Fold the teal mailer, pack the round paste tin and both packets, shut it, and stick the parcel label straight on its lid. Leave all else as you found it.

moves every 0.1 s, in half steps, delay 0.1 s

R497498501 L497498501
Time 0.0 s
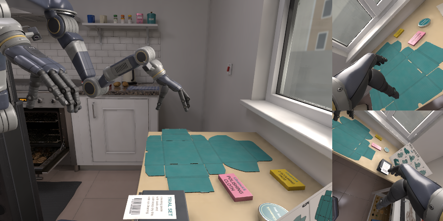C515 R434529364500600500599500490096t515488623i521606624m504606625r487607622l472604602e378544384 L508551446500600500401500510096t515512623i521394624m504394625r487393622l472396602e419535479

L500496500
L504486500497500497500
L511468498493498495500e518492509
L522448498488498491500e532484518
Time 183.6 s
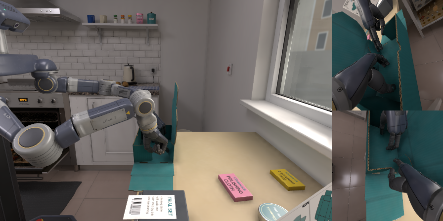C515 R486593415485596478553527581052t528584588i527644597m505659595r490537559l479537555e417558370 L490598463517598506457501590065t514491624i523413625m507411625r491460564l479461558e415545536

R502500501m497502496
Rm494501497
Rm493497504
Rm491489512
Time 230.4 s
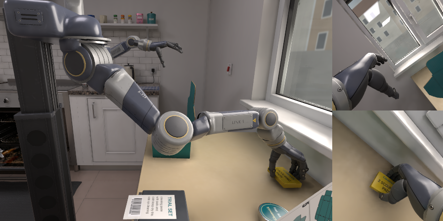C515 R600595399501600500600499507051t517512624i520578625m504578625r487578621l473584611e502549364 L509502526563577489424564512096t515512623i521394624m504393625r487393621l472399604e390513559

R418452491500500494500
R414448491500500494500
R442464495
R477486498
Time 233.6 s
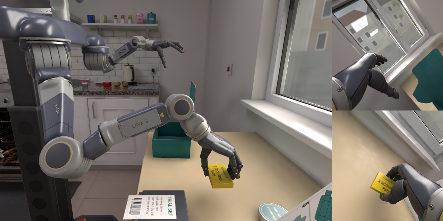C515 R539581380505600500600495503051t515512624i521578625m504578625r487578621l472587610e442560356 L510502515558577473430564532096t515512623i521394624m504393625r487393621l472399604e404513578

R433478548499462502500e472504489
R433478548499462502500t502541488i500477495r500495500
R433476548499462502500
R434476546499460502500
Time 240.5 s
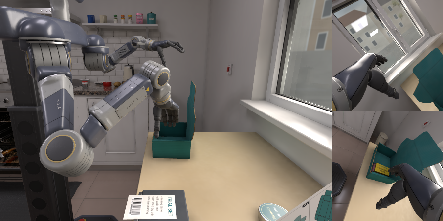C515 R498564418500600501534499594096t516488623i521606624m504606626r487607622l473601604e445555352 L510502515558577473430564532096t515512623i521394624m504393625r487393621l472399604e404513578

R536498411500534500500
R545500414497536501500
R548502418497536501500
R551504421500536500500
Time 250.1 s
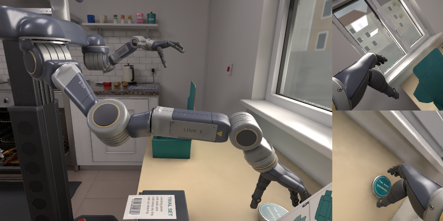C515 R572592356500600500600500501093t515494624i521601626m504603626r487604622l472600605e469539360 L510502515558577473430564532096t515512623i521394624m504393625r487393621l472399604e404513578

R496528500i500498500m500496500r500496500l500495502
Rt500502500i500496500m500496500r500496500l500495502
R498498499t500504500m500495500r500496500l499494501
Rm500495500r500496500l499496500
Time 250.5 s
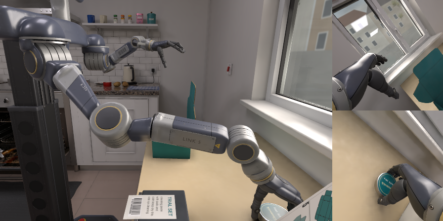C515 R572599356500600500600500501082t515499625i521595626m504598625r488598622l473590609e469541362 L510502515558577473430564532096t515512623i521394624m504393625r487393621l472399604e404513578

Rt500503500i500503500m500495500r500496500l499498500
Rt500498500m500495500r500496500
Rm500495500r500496500l499503498
Rt500515501i499492501m500497500r500496500l499508498
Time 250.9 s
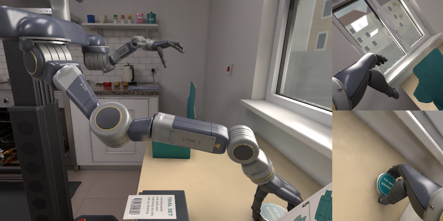C515 R572599356500600500600500501078t515501625i521596626m504593625r488593622l473583611e469541362 L510502515558577473430564532096t515512623i521394624m504393625r487393621l472399604e404513578

Rt502534498i499483501m500495500
Rt503546493i499477500m500491499
Rt502541493m500487499
Ri499477500m500485499r500499500
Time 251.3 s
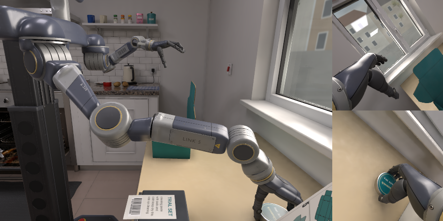C515 R572599356500600500600500501072t515507625i521594626m504594626r488590622l472590609e469541362 L510502515558577473430564532096t515512623i521394624m504393625r487393621l472399604e404513578

R497498501t502538493
hold
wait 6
R498478499
R496456499t501538493i500476500m501485499
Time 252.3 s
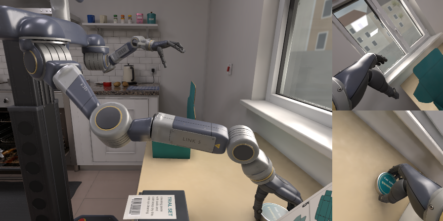C515 R572599356500600500600500501072t515507625i520594626m503594626r488589622l472591609e469541362 L510502515558577473430564532096t515512623i521394624m504393625r487393621l472399604e404513578

R493426502
R481410506e487484465
R453420517500498500500
R423446529500496500500
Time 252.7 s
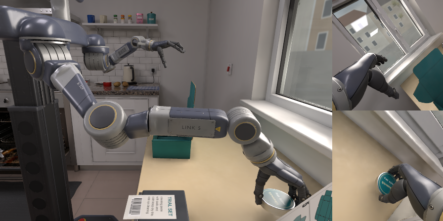C515 R569583357501600500600499501072t515507625i521594626m504594626r488589622l472591609e464540354 L510502515558577473430564532096t515512623i521394624m504393625r487393621l472399604e404514578

R406464533502492501500
R402470534501488503500
R401472536501488503500e437532479
R402474538499488502500e441528482
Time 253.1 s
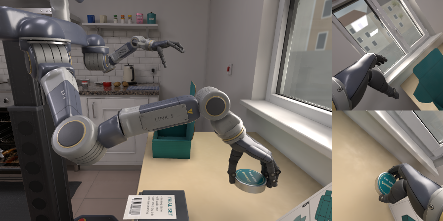C515 R550575364501600500600499507072t515507625i521594626m504594626r488589622l472591609e449549348 L510502515558577473430564532096t515512623i521394624m504393625r487393621l472399604e404513578

R403474536501488503500e442528489
R403472536501486503500e446526495
R402472538501486503500e450524496
R405476543501486503500e455522500
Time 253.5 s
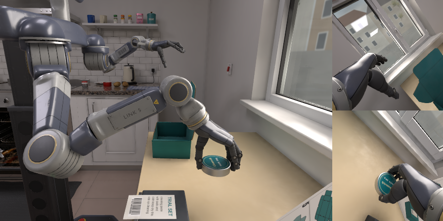C515 R532570371501600500599499515072t515507625i521594626m504594626r488589622l472591609e439553347 L510502515558577473430564532096t515512623i521394624m504393625r487393621l472399604e404513578

R411478554501488503500e464520506
R422480567502488501500e477518511
R432486579502486501500e491516512
R441490589499486502500e508512514
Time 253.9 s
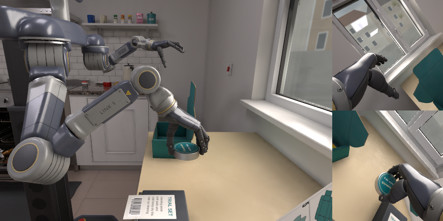C515 R513565383501600500597499524072t515507625i521594626m504594626r488589622l472591609e430558348 L510502515558577473430564532096t515512623i521394624m504393625r487393621l472399604e404513578

R450492594499488502500e522506517
R453494596501488503500e530504518
R455494596502486501500e536502518
R457494597500488500500
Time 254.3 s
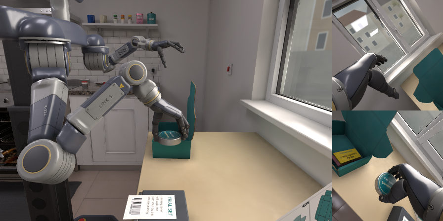C515 R502563403500600500594500533072t515507625i521594626m504594626r488589622l472591609e434560352 L510502515558577473430564532096t515512623i521394624m504393625r487393621l472399604e404513578

R464496597500492500500
R474500599
R487506602502498501500
R502510603e576484554
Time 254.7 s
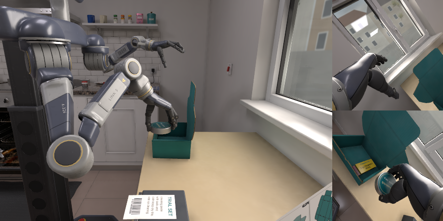C515 R495563425500600500592500539072t515507625i521594626m504594626r488589622l472591609e446560359 L510502515558577473430564532096t515512623i521394624m504393625r487393621l472399604e404513578

R513514601e572480559
R521516598e563482564
R526516597e553484569
R527518598e546482571
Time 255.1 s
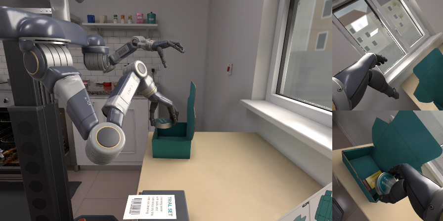C515 R498566447499600500592501539072t515507625i521594626m504594626r488589622l472591609e462556371 L510502515558577473430564532096t515512623i521394624m504393625r487393621l472399604e404513578

R525526593e535486566
R524540584e521494559
R518564560e499510538
R510586536e480526514
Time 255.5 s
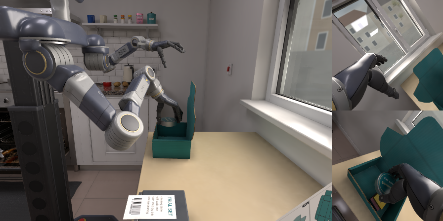C515 R504573468499600500592501539072t515507625i521594626m504594626r488589622l472591609e470553386 L510502515558577473430564532096t515512623i521394624m504393625r487393621l472399604e404513578

R504600512e467536496
R500598500e461536490
R500572496e469526491
R498540495
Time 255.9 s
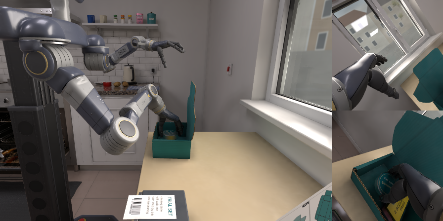C515 R506593473500600500592500539072t515507625i521594626m504594626r488589622l472591609e465559388 L510502515558577473430564532096t515512623i521394624m504393625r487393621l472399604e404513578

R500516496
hold
hold
hold
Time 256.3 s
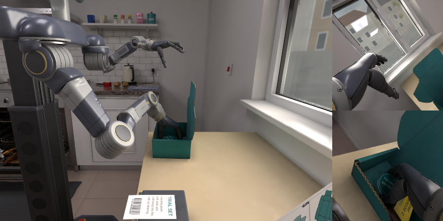C515 R506598473500600500592500539072t515507625i521594626m504594626r488589622l472591609e462561387 L510502515558577473430564532096t515512623i521394624m504393625r487393621l472399604e404513578

Rt500519499i499488501m501492500
Rt499500500i500499500m500499500
Rt500499500i500502500m500502500r500502500l500501499
Rt500498500i500503500m500503500r500503500l500503499
Rt500498500i500502501m500504500r500505500l500504498
Rt500492500i500504500m500505500r500509500l499509496
Rt500492500m500502500
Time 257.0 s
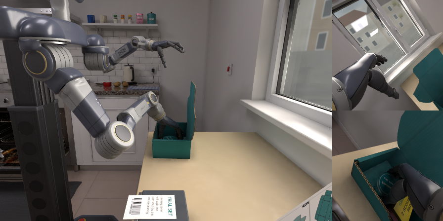C515 R506598473500600500592500539080t514503625i521598626m504598626r488593622l473592608e462561387 L510502515558577473430564532096t515512623i521394624m504393625r487393621l472399604e404513578

hold
Rt501497499i500499499l500505498
hold
hold
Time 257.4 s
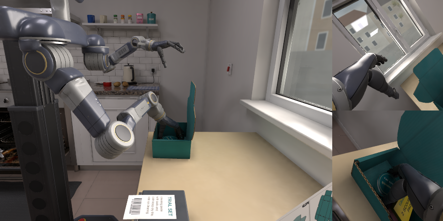C515 R506598473500600500592500539089t515495625i521598626m504599626r488600622l473598606e462561387 L510502515558577473430564532096t515512623i521394624m504393625r487393621l472399604e404513578

R498496499
R498478499
R496446499
R499422497
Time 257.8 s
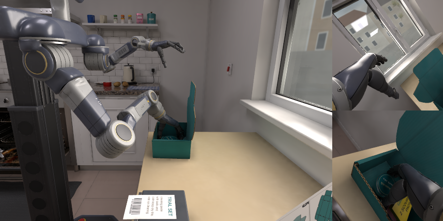C515 R506593473500600500592500539090t515494624i521599625m504599626r488600622l472599605e464560387 L510502515558577473430564532096t515512623i521394624m504393625r487393621l472399604e404513578

R499416497e537466510
R498416499e538462512
R498416499e535462515
R496434499
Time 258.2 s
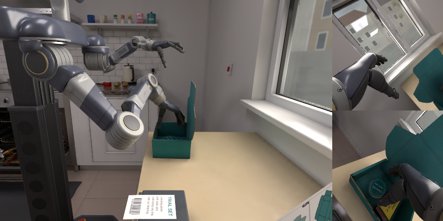C515 R506575473500600500592500539090t515494624i521599625m504599626r488600622l472599605e471553390 L510502515558577473430564532096t515512623i521394624m504393625r487393621l472399604e404513578

R497468497
hold
hold
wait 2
R499500497
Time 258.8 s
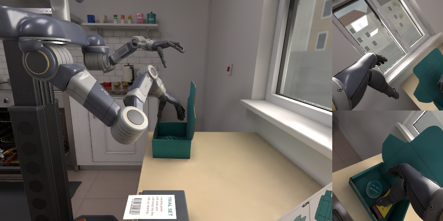C515 R506571473500600500592500539090t515494624i521599625m504599626r488600622l472599605e473551390 L510502515558577473430564532096t515512623i521394624m504393625r487393621l472399604e404513578

hold
R499500497
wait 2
B499500500
B492505498
B480512496
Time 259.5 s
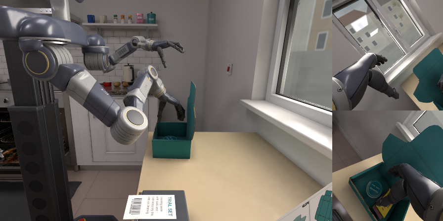C515 R506571473500600500592500539090t515494624i521599625m504599626r488600622l472599605e473551390 L510502515558577473430564532096t515512623i521394624m504393625r487393621l472399604e404513578

B468520493
B459525492
B455528491
B457527492
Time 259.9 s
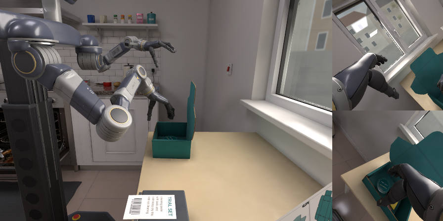C515 R491571480500600500593500537090t515494624i521599625m504599626r488600622l472599605e459551396 L496502522558577472431564533096t515512623i521394624m504393625r487393621l472399604e393513585

B465522493
B477514495
B490505498
hold
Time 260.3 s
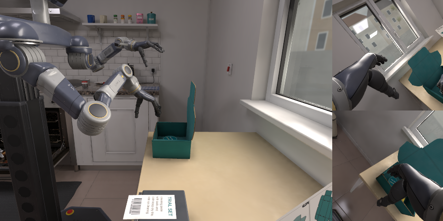C515 R477571487500600500593500536090t515494624i521599625m504599626r488600622l472599605e442551404 L483502529558576471432565534096t515512623i521394624m504393625r487393621l472399604e382513595

hold
hold
hold
hold
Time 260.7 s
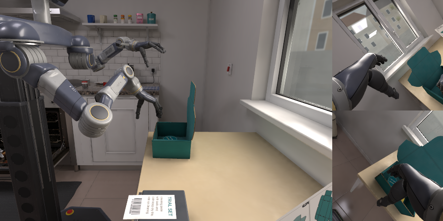C515 R479571486500600500593500536090t515494624i521599625m504599626r488600622l472599605e442551405 L485502528557577471431564534096t515512623i521394624m504393625r487393621l472399604e381513595

hold
hold
hold
hold
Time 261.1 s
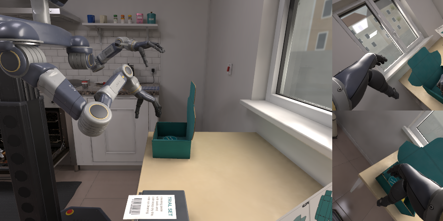C515 R478571486500600500593500536090t515494624i521599625m504599626r488600622l472599605e442551405 L484502528557577471432564534096t515512623i521394624m504393625r487393621l472399604e381513595

R506494472510510495500t500497500i500504500m500504500r500504500l500503498 L511518493486492503500
R516488446522522493500t500494499i500507499m500507500r500507500l499505497 L524538488474484507500
R520486435526526493500 L529544481469482508500
R521486433526524493500t500497499 L529544479469480508500
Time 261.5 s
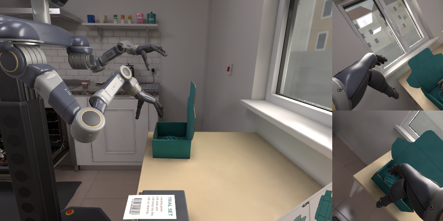C515 R481569479504599510597494525096t515490624i522604625m504604626r487605622l473600604e438555400 L488508526557575466427565521096t515512623i521394624m504393625r487393621l472399604e382515595

R520488435526524493500e443534457 L530544481469480508500
R519488439526526493500e441532465 L530544483469480508500
R519488439524526492500 L531546486469480510500
R519488437524524492500 L529546485469480508500
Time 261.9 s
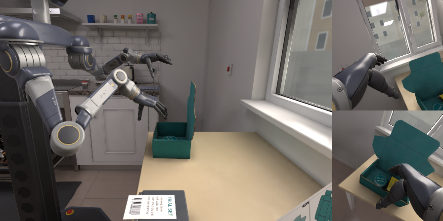C515 R486567466513595528599485505096t515488623i521606624m504606626r487607622l472601604e425563390 L495517522558569457422562494096t515512623i521394624m504393625r487393621l472399604e390529592

R519490437524524492500 L529546485469480508500
R519490437526526493500 L530544483469480508500
R519490439526526493500e439526503 L530546483469480508500
R519490439524524492500 L529546485469480508500
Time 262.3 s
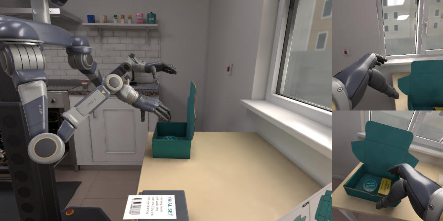C515 R491564453525587542596480482096t515488623i521606624m504606626r487607622l472601604e409570389 L502527519560562450421552469096t515512623i521394624m504393625r487393621l472399604e397549580

R519490439524524492500 L529544485469482508500
R519490439526526493500 L530544483469482508500e516552435
R518490441526526493500 L530546483471480508500e515544437
R518490441524524492500 L530546483471480508500
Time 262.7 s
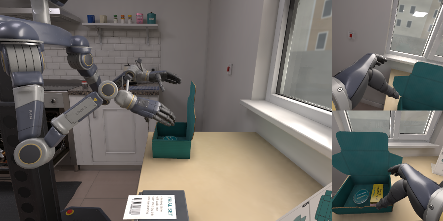C515 R496562440539576552590480461096t515488623i521606624m504606626r487607622l472601604e397575392 L509537515564553445424537447096t515512623i521394624m504393625r487393621l472399604e400563566

R518490441524524492500 L530546483469480508500
R520490441526526493500 L530546483469480510500
R520490441526526493500 L530546483469482510500
R520490441524526492500 L528546483469482508500
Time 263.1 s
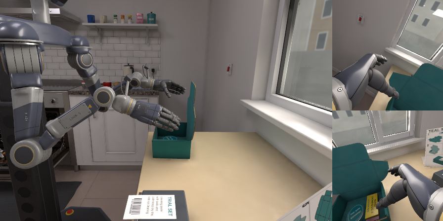C515 R501559427554563557580485441096t515488623i521606624m504606626r487607622l472601604e390578398 L516547511569545443431517430096t515512623i521394624m504393625r487393621l472399604e403571552

R526490448524524492500 L527542478472482507500
R533492457526524493500 L528534472476484506500e526502478
R544496478526526493500 L526520460486490503500e534494489
R554498499524526494500 L521506456e537492492
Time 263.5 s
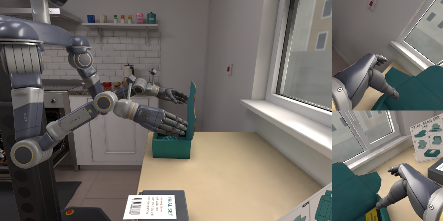C515 R508557416567548556566494425096t515488623i521606624m504606626r487607622l472601604e390578400 L523556506573538444440499420096t515512623i521394624m504393625r487393621l472399604e406574544

R556498517520522493500 L511500470e525494496
R552498528515516493500
R540498543510508497500
R527498548
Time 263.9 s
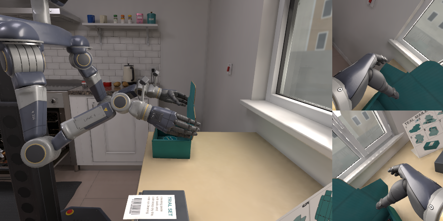C515 R522556422577537552555502417096t515488623i521606624m504606626r487607622l472601604e402576397 L526556501574538444440498420096t515512623i521394624m504393625r487393621l472399604e411572543

R513498533
hold
hold
hold
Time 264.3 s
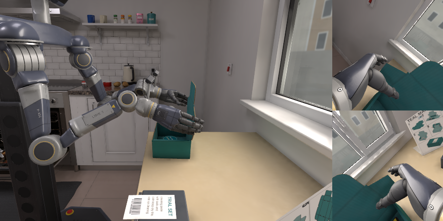C515 R524556426577537552555503416096t515488623i521606624m504606626r487607622l472601604e405575397 L525556501574538444440498420096t515512623i521394624m504393625r487393621l472399604e411572543

hold
hold
R497500503
hold
R497498501
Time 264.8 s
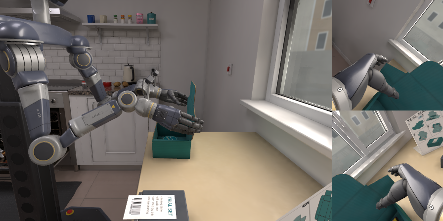C515 R523557426577537552555503417096t515488623i521606624m504606626r487607622l472601604e405575397 L525556501574538444440498420096t515512623i521394624m504393625r487393621l472399604e411572543

hold
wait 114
R497498518t500509501i500491501m500495499r500495500l500497502e510496497 L498498482t500495501i500509501m500506500r500506500l500504502
R498498533e515496501 L496498466
R493498531t500507501m500495500e509498505 L490500471t500492501m500506500r500506500
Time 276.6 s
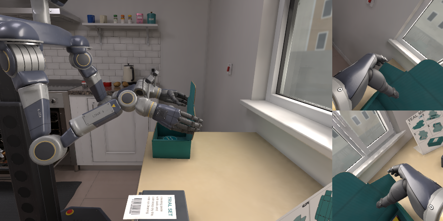C515 R523556429577537552555503417094t515493624i521600625m504603625r488603622l472599605e405575397 L525556498574538444440498420096t515510624i521399625m504397625r487396621l473402605e412572543

R485498522i500499500m500499500r500495500l500498501e497502507 L484498479t500497501i500503501m500501500r500507500l499500500
R479500522i500496501m500496500l500499500e493504508 L479498477t500493501i500508502m500501500r500502501l500501500
R474500522500500500500i499494501m500496500e490506509 L475498476t500487502i500512502m500503500r500503501
R460500526i499494501r500497500e476510512 L461498473t501480502i500516503m500505501r501504501
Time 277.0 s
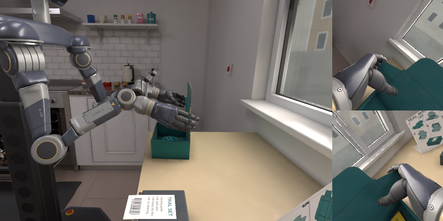C515 R521556433577538551554502416087t515497624i522599625m504599625r487600622l472599605e405575399 L522556495574537445441498419087t515502625i521400625m504400625r487400622l473407608e411573541

R447498527i499496501l501496502 L450500475r501503501l499498499
R444496535r500495500l501496502 L447498465t500510498i500496500m500501500r501504500l500494498
R452494542i499498501r501494501l502496502 L452496458498504499500i500494499r501505500l500493497
R466496539501494498500r501495501l503496502 L463498461498506499500i499495499
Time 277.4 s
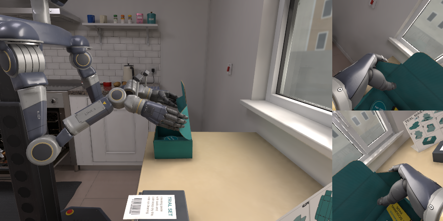C515 R511556438578538550554502416085t515497624i521596625m504597625r487599621l470598606e398577403 L513555490574538445441498419075t515494626i522403626m504404626r487400621l472407608e405576537

R474498535501488498500l504496501 L472502466498510499500r500506501l501494497
R477498532503482499500l501500500 L476502467498518499500i499502501r500508501l501494497
R477498528502478501500i501495501r500502500l499502499 L477500470498524499500i499504501r500509501l501493497
R481496527500474500500i502492502 L481498471498526499500i499505501r500511502e485502507
